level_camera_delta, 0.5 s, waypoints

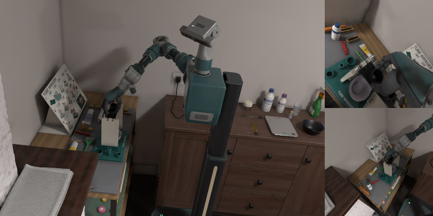R -172 946 1470, 0 100 3, -95 1 -31, 34, tips 15 21 124, 24 71 125, 6 71 125, -10 42 56, -22 42 51. Base. Camera 1194, 5 52 85, 99 -10 0

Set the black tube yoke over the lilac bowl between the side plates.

R499577500500500500485t501518496i499492498m500493498r500500500l501499500
